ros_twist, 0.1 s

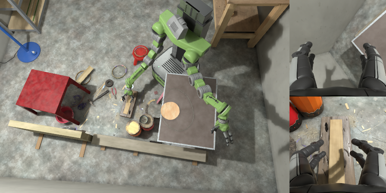R 659 -105 119, 57 36 -74, 54 -84 1, 69, tips 18 -43 144, 18 43 145, -18 42 145, -18 -42 145. L 403 803 803, 33 52 -78, -7 -81 -58, 126, tips 18 74 147, 18 -74 147, -18 -74 147, -18 74 147. Camera 861 624 2246, -17 -28 -95, -74 67 -6

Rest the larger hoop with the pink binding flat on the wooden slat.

right_twist: {linear: {x: -0.005, y: -0.003, z: 0.010}, angular: {x: 0.00, y: 0.00, z: 0.00}}
right_gripper: {position: 0.069}
right_thumb: {thumb_x: 0.000, thumb_y: 0.000, thumb_z: 0.000}
right_index: {index_x: 0.000, index_y: 0.000, index_z: 0.000}
right_middle: {middle_x: 0.000, middle_y: 0.000, middle_z: 0.000}
right_ring: {ring_x: 0.000, ring_y: 0.000, ring_z: 0.000}
left_twist: {linear: {x: 0.000, y: 0.000, z: 0.000}, angular: {x: 0.00, y: 0.00, z: 0.00}}
left_gripper: {position: 0.126}
left_thumb: {thumb_x: 0.000, thumb_y: 0.000, thumb_z: 0.000}
left_index: {index_x: 0.000, index_y: 0.000, index_z: 0.000}
left_middle: {middle_x: 0.000, middle_y: 0.000, middle_z: 0.000}
left_ring: {ring_x: 0.000, ring_y: 0.000, ring_z: 0.000}
